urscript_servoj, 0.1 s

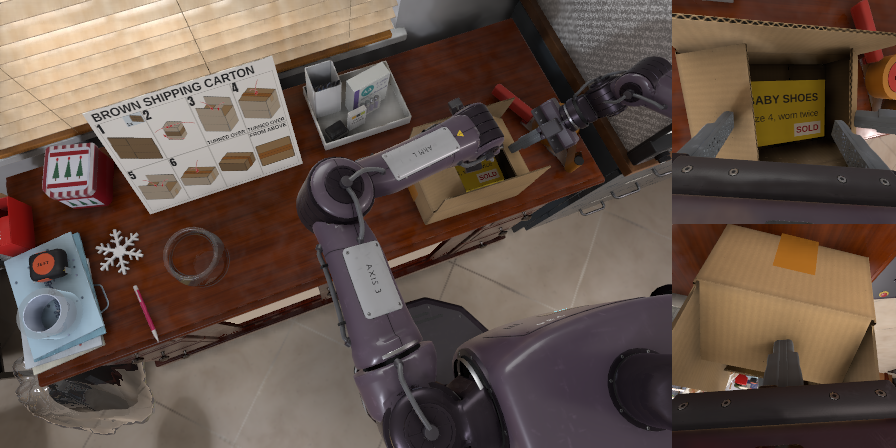R joints 76 62 -95 85 -54 33 7, 501 -240 144, 1 66 -75, -94 -25 -23, 0. L joints 93 8 -107 87 -53 -7 -15, 507 -109 167, 24 -31 -92, -10 -95 29, 110. Torso joints 764. Base. Camera 189 297 1065, 26 -8 -96, -28 -96 0
servoj([1.3235, 1.0885, -1.6614, 1.4819, -0.9386, 0.5762, 0.1260]) # right
rq_move(255) # right
servoj([1.6181, 0.1315, -1.8741, 1.5200, -0.9195, -0.1282, -0.2547]) # left
rq_move(0) # left
set_torso([0.764])
set_base([0.000, 0.000, 0.0000])

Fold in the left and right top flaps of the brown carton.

servoj([1.2665, 1.0583, -1.6351, 1.4399, -0.9152, 0.5928, 0.2528]) # right
rq_move(254) # right
servoj([1.5933, -0.0292, -1.9085, 1.3663, -1.0022, -0.1350, -0.2115]) # left
set_base([0.000, 0.000, -0.0004])
